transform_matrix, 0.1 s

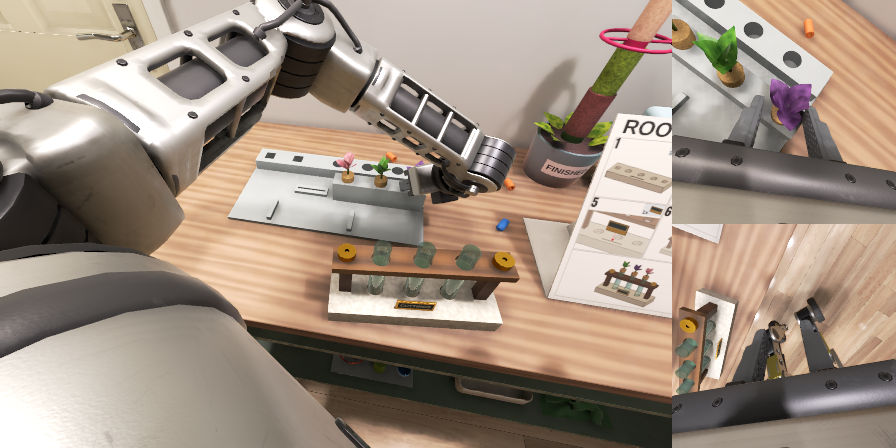R 370 -140 231, 0 0 -100, -33 -94 0, 36. L 559 221 75, 40 56 -73, 82 -57 1, 44. Base. Head 40 49. Camera 100 50 480, 50 42 -76, 64 -77 0
right matrix: 0.942 -0.335 0.000 0.370 -0.335 -0.942 0.003 -0.140 -0.001 -0.002 -1.000 0.231; gripper: 0.036
left matrix: 0.414 0.820 0.396 0.559 0.602 -0.573 0.556 0.221 0.682 0.008 -0.731 0.075; gripper: 0.044
base: 0.000 0.000 0.000
head: 0.697 0.856

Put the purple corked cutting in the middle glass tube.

right matrix: 0.942 -0.335 0.000 0.371 -0.335 -0.942 0.003 -0.140 -0.001 -0.002 -1.000 0.231
left matrix: 0.415 0.819 0.396 0.559 0.603 -0.573 0.555 0.221 0.682 0.008 -0.732 0.075; gripper: 0.041
